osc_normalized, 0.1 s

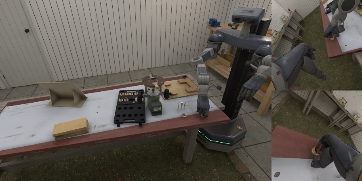R 617 223 7, 2 3 -100, 62 78 4, 24, tips 16 20 107, 16 74 108, 7 43 74, -10 40 66, -21 39 59. L 438 344 163, 0 0 -100, -100 0 0, 81, tips 15 12 123, 17 -106 124, 4 -61 111, -13 -67 116, -26 -80 109. Base. Camera 1374 750 774, -37 -75 -55, -88 47 -6

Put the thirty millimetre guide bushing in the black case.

[0.000, 0.000, 0.000, 0.000, 0.000, 0.000, 0.49, 0.000, 0.000, 0.000, 0.000, 0.000, 0.000, 0.000, 0.000, 0.000, 0.000, 0.000, 0.000, 0.000, 0.000, 0.000, 0.000, 0.000, 0.000, 0.000, 0.000, 0.000, -0.49, 0.000, 0.000, 0.000, 0.000, 0.000, 0.000, 0.004, 0.004, -0.013, 0.000, -0.001, -0.035, -0.004, -0.013, -0.091, 0.000, 0.000, 0.000]
